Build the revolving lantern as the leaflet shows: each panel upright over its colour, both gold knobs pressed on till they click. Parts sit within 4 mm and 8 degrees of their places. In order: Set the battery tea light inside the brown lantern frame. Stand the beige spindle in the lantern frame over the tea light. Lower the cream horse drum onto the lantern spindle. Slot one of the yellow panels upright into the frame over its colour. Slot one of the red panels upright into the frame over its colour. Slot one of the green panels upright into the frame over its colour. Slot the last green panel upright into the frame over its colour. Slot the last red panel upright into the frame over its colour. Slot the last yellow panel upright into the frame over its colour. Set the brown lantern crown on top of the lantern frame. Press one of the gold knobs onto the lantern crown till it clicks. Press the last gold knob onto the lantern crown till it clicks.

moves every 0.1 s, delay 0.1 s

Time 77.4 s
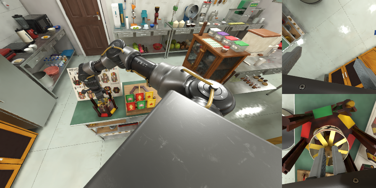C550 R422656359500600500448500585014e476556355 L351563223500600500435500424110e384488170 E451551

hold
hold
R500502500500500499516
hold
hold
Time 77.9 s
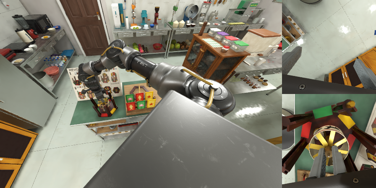C550 R422656359500600500448500585018e475556355 L351563223500600500435500424110e384488170 E451551

hold
R501495500
R501487500
R502476501500501501500
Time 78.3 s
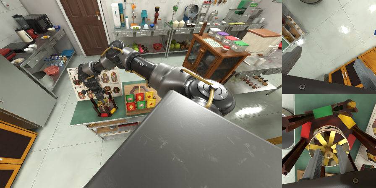C550 R423656359501600500448500585030e475556354 L351563223500600500435500424110e384488170 E451551

R504465501500502500500
R514461503499503500500
R528464505499504500500
R541473508499506499500
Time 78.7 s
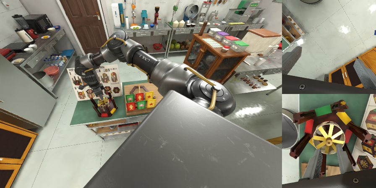C550 R425643359500600500450500587030e480547359 L351563223500600500435500424110e384488170 E451551

R550481510499506499500
R554490512499506499500
R555495512499506500500
R555498511499506500500
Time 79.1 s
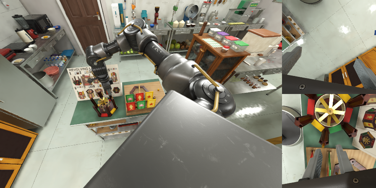C550 R443635363501600500457501590030e498540369 L351563223500600500435500424110e384488170 E451551

R556501510499505499500
R555502511499505499500
R555503511499506499500
R554504511499506499500
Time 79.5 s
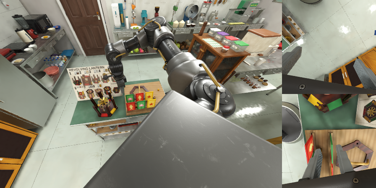C550 R466635368501600498464502593030e520540377 L351563223500600500435500424110e384488170 E451551

R555506511499506499500
R554507511499506500500
R554508510499505500500
R553508510500505500500
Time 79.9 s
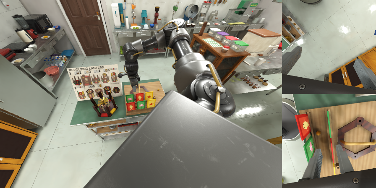C550 R489637372501600497473503596030e543543378 L351563223500600500435500424110e384488170 E451551

R552509510500505499500
R546510509499505499500
R538511508499504500500
R526511506500503500500
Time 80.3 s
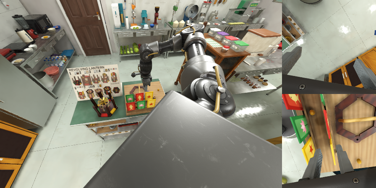C550 R509641377501600496479504598030e563547375 L351563223500600500435500424110e384488170 E451551

R516510503500502500500
R507507501
R502503500500501499500
hold
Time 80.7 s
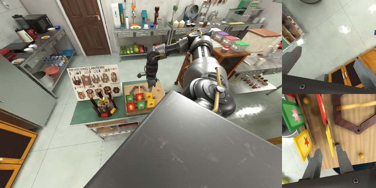C550 R517645378500600496483504598030e571549373 L351563223500600500435500424110e384488170 E451551

hold
hold
R500508501
R499516501e493502502
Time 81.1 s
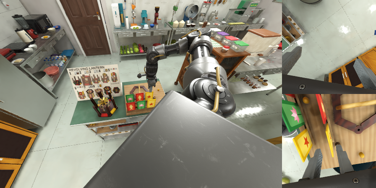C550 R518645378501600496483504598030e570549373 L351563223500600500435500424110e384488170 E451551

R499523501
R499525500
R500522499500500501500
R501514499e501512499
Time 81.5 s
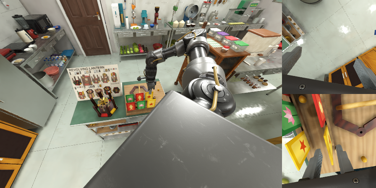C550 R517654379502600496483505598030e567551374 L351563223500600500435500424110e384488170 E451551

R501506499e503506499
Re500502500
R499500500
R500500500500500500470
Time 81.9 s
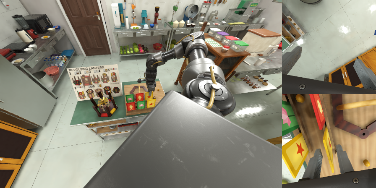C550 R517657378501600496483504598030e567554374 L351563223500600500435500424110e384488170 E451551

hold
hold
hold
hold
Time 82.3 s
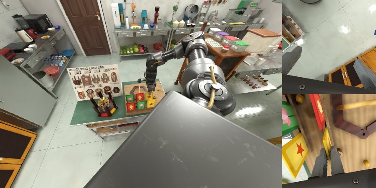C550 R517657378501600496483504598004e567554374 L351563223500600500435500424110e384488170 E451551

hold
hold
hold
R499491500
R498482501500499500500
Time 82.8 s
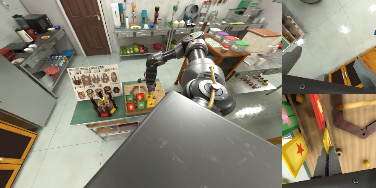C550 R517657378501600496483504598003e567554374 L351563223500600500435500424110e384488170 E451551

R493475505501498500500
R486473509501496500500
R472474515500492500500
R460476519500489499500
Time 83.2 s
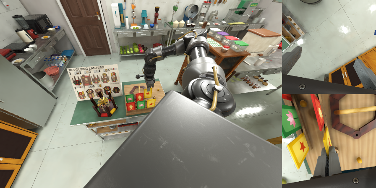C550 R513647381500600497479503598003e567550375 L351563223500600500435500424110e384488170 E451551

R451477519501488499500
R448478516501488500500
R447479512501488500500
R447479510501489501500
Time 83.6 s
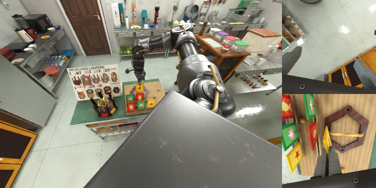C550 R494638388501600497463503593003e550546378 L351563223500600500435500424110e384488170 E451551

R447480506501489501500e448485499
R445481504500488501500e443477494
R444481501501488500500
R444481499501488500500
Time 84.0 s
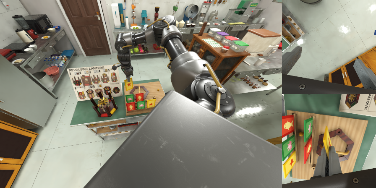C550 R471630391501600498448503585003e527539378 L351563223500600500435500424110e384487170 E451551

R445482495501488500500
R446484492500488501500
R445485489501488501500
R446486486501488501500
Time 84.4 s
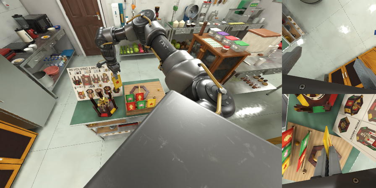C550 R448622388501600498434502575003e505534371 L351562223500600500435500424110e384487170 E451551

R446487483501488501500
R447488480500488501500
R447490476500488500500
R451493474501489500500
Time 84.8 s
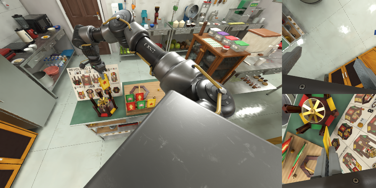C550 R426617381500600499422501562003e484532359 L351562223500600500435500424110e384487170 E451551

R455497473501489501500
R463501474501490501500
R475507480500493501500
R485512487500496501500
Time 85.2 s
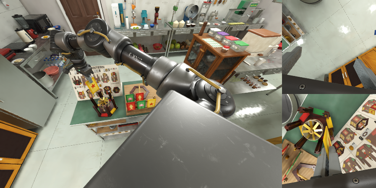C550 R409616370500600500413500550003e466535343 L351563223500600500435500424110e385487170 E451551

R494513495500498500500
R498511499
R500506500
hold
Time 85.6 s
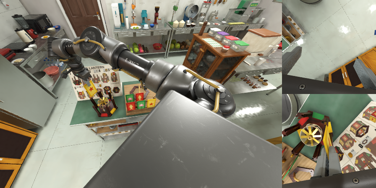C550 R406621367500600500412500548003e461539338 L351562223500600500435500424110e384487170 E451551

hold
hold
hold
R501501501
R502503500
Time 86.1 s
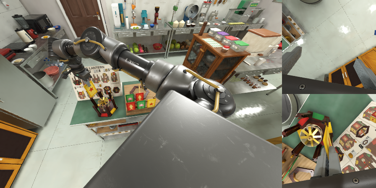C550 R406621367500600500412500548003e461540339 L351562223500600500435500424110e384488170 E451551

R501504500
R501504500
R500504500
R500504500
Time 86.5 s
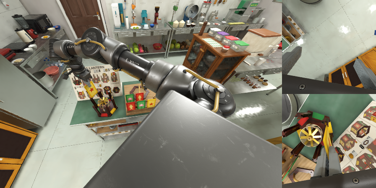C550 R406623367500600500412500548003e462540339 L351562223500600500435500424110e384488170 E451551

R500504500
R500504500
hold
hold
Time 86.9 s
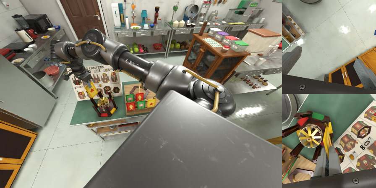C550 R406624367500600500412500548003e462542339 L351562223500600500435500424110e384488170 E451551

hold
R501506500
R501514500
R501524500
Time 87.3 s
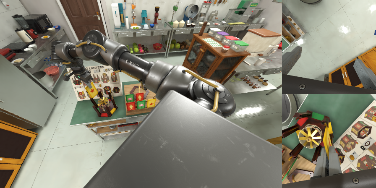C550 R406626367500600500412500548003e462542339 L351562223500600500435500424110e384488170 E451551

R500530500
R500534500
R500533500
R500533500
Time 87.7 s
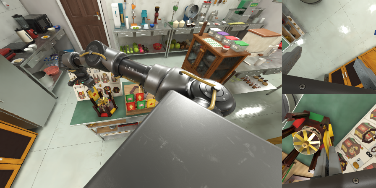C550 R406639367500600500412500548003e461550338 L351562223500600500435500424110e384488170 E451551

R500531499
R501526500
R500521500e498520491
R500514500e498515492
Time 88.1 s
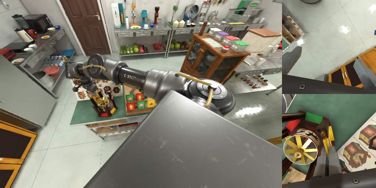C550 R406650367500600500412500548003e459561335 L351562223500600500435500424110e384488170 E451551

R500509500e499510495
R500505500e500506497
R500504499500500501513e500505499
Re501501501
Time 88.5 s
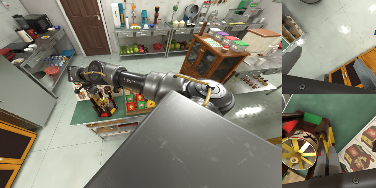C550 R406654367500600500412500548003e458566333 L351563223500600500435500424110e384488170 E451551

R501500501500500500500
hold
R500499500
R500492499
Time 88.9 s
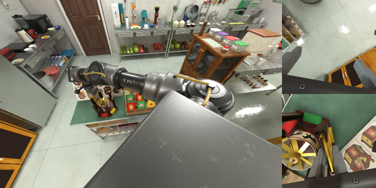C550 R406655367500600500412500548016e459566333 L351563223500600500435500424110e384488170 E451551

R501484499
R504473500500503500500
R510469499500506499514
R521471496499510499500
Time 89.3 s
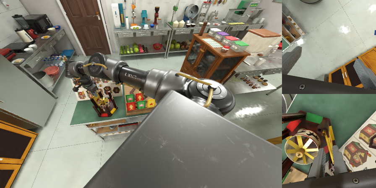C550 R407647367500600500413500550016e460560336 L351563223500600500435500424110e384488170 E451551

R534478493499513499500
R544484491499515500500
R550490490499517500500e553483546
R555495489499518499500e551486538
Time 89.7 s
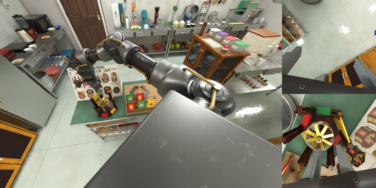C550 R421639364500600500424500565030e475549354 L351563223500600500435500424110e384488170 E451551

R555499487499518499500e548491531
R555501486498518499500
R556503487498518499500
R555505488498518499500
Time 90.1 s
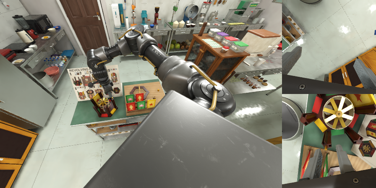C550 R443639359500600499443501582030e496546369 L351564223500600500435500424110e384488170 E451551

R555506489499518499500
R553507488499518499500
R551507488498517499500
R545509489498515499500
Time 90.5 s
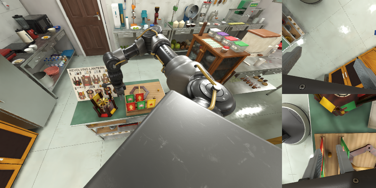C550 R465641354500600498466502594030e515548376 L351564223500600500435500424110e384488169 E451551

R535510492499512499500
R523510494499508499500
R513509497499505499500
R505506499
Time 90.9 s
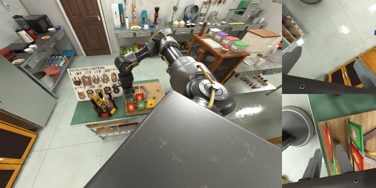C550 R478645352500600496481504598030e527552378 L351564223500600500435500424110e383488170 E451551

R501503500500501500500
hold
hold
R501507499
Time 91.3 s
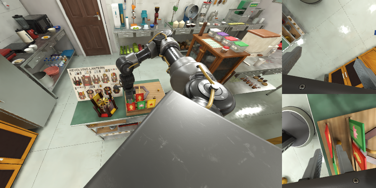C550 R479646352500600496483504598030e529553378 L351564223500600500435500424110e384488170 E451551

R501516499
R500523499
R499525500
R500521500
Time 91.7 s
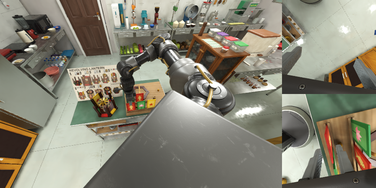C550 R479653351501600496482504598030e528557378 L351564223500600500435500424110e384488170 E451551

R500514499
R501506499500500500500
hold
R500500500
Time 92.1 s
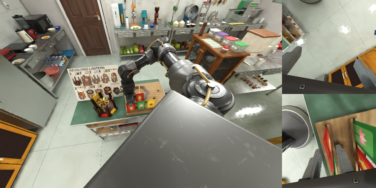C550 R479658351501600496482504598030e527561377 L351564223500600500435500424110e384488170 E451551

R500500500500500500470
hold
R500500500
hold
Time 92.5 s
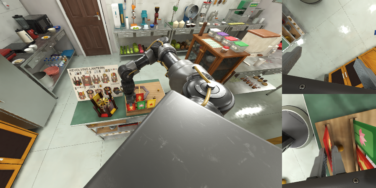C550 R479658351501600496482504598005e527561377 L351564223500600500435500424110e384488170 E451551

hold
hold
R500492500
R500483500
R499472501500501500500
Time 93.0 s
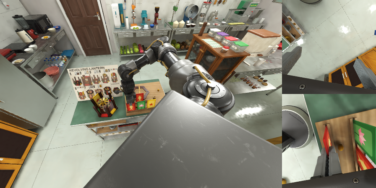C550 R479656351500600496482504598003e527560377 L351564223500600500435500424110e384488170 E451551

R498464501
R495455503501502500500e498464501 Le500500500
R490451505501502500500e494454499
R482451508501502499500e487451496
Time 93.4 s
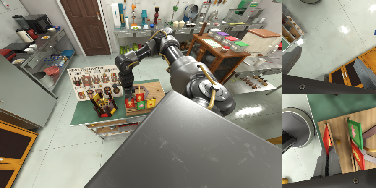C550 R478641352500600497485503599003e528551378 L351564223500600500435500424110e384488170 E451551

R476454510500502499500e483458493
R469458514500503499500e479461491
R464462516501503500500e476465489
R461468518501502500500e472473488
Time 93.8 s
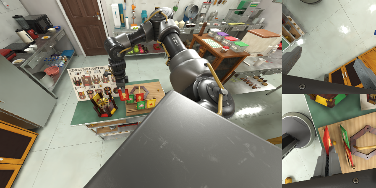C550 R467622357501600497488503599003e522533376 L351564223500600500435500424110e384488170 E451551

R458471519501502500500e469480487
R456475520501503500500e467485486
R455479520e463490484
R453484520501502501500e459493481
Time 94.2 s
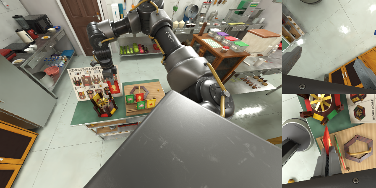C550 R449611365501600498492502600003e509523370 L351564223500600500435500424110e384488170 E451551

R453489521502503501500
R454498521
R457508519501502500500
R466521515501502500500
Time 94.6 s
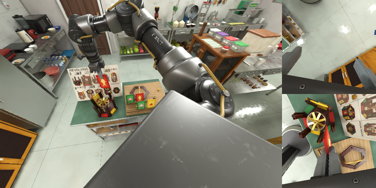C550 R430607373500600499494501600003e491522362 L351564223500600500435500424110e384488170 E451551

R478530510
R490532506501501500500
R497528503501501501500
R501519501501501501500
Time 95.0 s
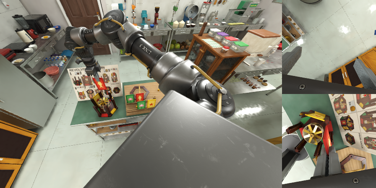C550 R422618377501600500497500600003e478531355 L351564223500600500435500424110e384488170 E451551

R501511500
R501505500
hold
hold
